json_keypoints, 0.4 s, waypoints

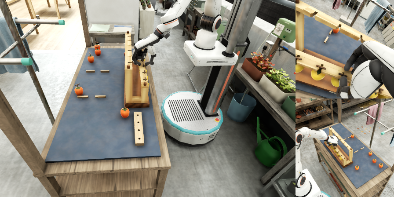R 577 299 954, 1 14 -99, 98 -19 -1, 9, tips 24 45 154, 25 89 157, 9 62 103, -14 56 92, -31 56 84. Base. Camera 715 1221 1484, -15 -75 -64, -99 15 6
{"arm": {"points": [575.9, 281.5, 1072.5, 563.1, 301.4, 954.0, 591.8, 295.9, 953.6], "thumb": [24.4, 44.9, 154.5], "index": [24.7, 89.0, 156.9], "middle": [9.1, 61.8, 102.9], "ring": [-14.2, 56.0, 91.7], "little": [-30.6, 55.7, 84.2]}, "base": [0.0, 0.0, 0.000]}

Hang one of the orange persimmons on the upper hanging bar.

{"arm": {"points": [550.6, 277.1, 1116.4, 538.3, 292.3, 997.1, 567.0, 287.7, 997.1], "thumb": [24.5, 45.0, 154.5], "index": [25.3, 88.3, 156.2], "middle": [8.3, 62.3, 105.7], "ring": [-14.2, 56.9, 93.0], "little": [-29.9, 55.6, 84.8]}, "base": [0.1, 0.0, 0.000]}
